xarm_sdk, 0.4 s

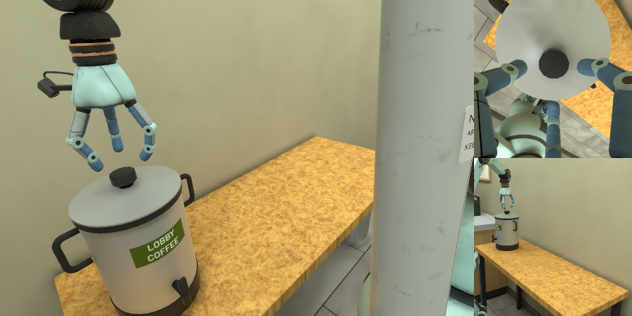R 297 429 351, 4 5 -100, 58 -82 -2, 68, tips 0 -43 146, 37 19 146, -35 21 146. Base. Camera -166 373 521, 85 -29 -43, -36 -93 -9
arm.set_servo_cartesian([296.5, 428.6, 351.3, -179.0, -3.6, 35.2])
arm.set_gripper_position(404)
arm.move_thumb(0.0, -42.6, 146.3)
arm.move_index(36.6, 19.3, 146.5)
arm.move_middle(-35.3, 21.4, 146.3)
base.move(0.0, 0.0, 0.0)

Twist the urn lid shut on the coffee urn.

arm.set_servo_cartesian([271.1, 393.8, 373.9, -174.5, -16.6, 34.4])
arm.set_gripper_position(506)
arm.move_thumb(0.0, -50.4, 145.8)
arm.move_index(44.1, 25.2, 146.4)
arm.move_middle(-43.2, 25.1, 146.2)
base.move(-0.2, 0.1, 0.0)
